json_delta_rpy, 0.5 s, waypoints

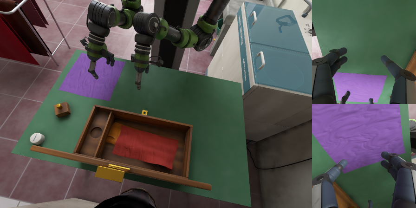R 410 -261 72, 1 0 -100, -95 31 -1, 80, tips 0 -49 145, 12 48 147, -12 48 147. L 414 -76 72, 0 0 -100, 100 -2 0, 79, tips 0 49 146, 12 -47 147, -12 -48 147. Base. Camera 844 32 651, -48 -3 -88, -20 98 8

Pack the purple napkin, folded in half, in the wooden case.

{"right": {"position": {"x": 0.5, "y": -1.1, "z": -0.5}, "rotation": {"roll": 0.1, "pitch": 0.0, "yaw": 0.0}, "grip": 0.64, "thumb": {"thumb_x": 0.0, "thumb_y": -0.7, "thumb_z": 0.0}, "index": {"index_x": 0.0, "index_y": 0.3, "index_z": 0.0}, "middle": {"middle_x": 0.0, "middle_y": 0.3, "middle_z": 0.0}}, "left": {"position": {"x": 0.5, "y": -1.0, "z": -0.4}, "thumb": {"thumb_x": 0.0, "thumb_y": -0.1, "thumb_z": 0.3}, "index": {"index_x": 0.0, "index_y": -1.2, "index_z": 0.1}, "middle": {"middle_x": 0.0, "middle_y": 0.1, "middle_z": 0.0}}, "base": {"forward": -11.9, "left": -124.9, "turn_left": 0.3}}
